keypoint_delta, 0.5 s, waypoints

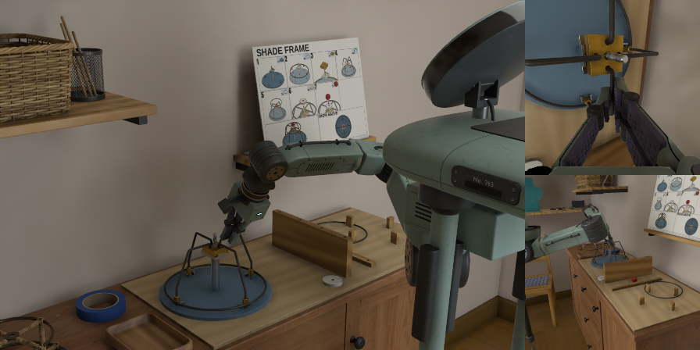R -70 613 1507, -34 85 39, -56 -52 64, 4. Camera 761, 0 29 96, 100 -1 0

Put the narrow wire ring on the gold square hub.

R500500500511510488490491512
